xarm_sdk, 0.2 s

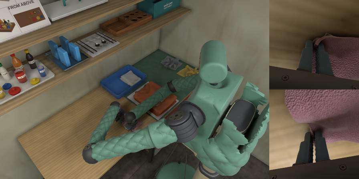R 524 115 19, 8 -14 -99, -9 -99 14, 6. L 644 110 20, -13 -14 -98, -4 -99 15, 8. Base. Camera -99 831 1440, 45 -55 -71, -77 -64 0
right.set_servo_cartesian([524.2, 115.4, 19.0, 172.0, -5.0, -4.6])
right.set_gripper_position(49)
left.set_servo_cartesian([643.8, 109.9, 19.7, 171.4, 7.3, -3.4])
left.set_gripper_position(60)
base.move(0.0, 0.0, 0.0)

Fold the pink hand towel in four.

right.set_servo_cartesian([524.2, 113.2, 16.7, 171.9, -5.0, -4.7])
right.set_gripper_position(32)
left.set_servo_cartesian([643.3, 108.2, 18.0, 171.4, 7.3, -3.5])
base.move(0.0, 0.1, 0.0)
